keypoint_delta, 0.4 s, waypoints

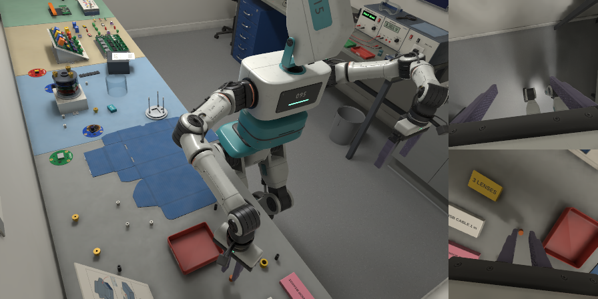R 121 893 444, 0 100 0, -77 0 64, 28. L 666 713 797, 0 100 0, -86 0 -50, 128. Base. Camera 948, 8 68 73, 99 -11 0

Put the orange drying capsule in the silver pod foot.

R509531502500500500500500500 L500500500
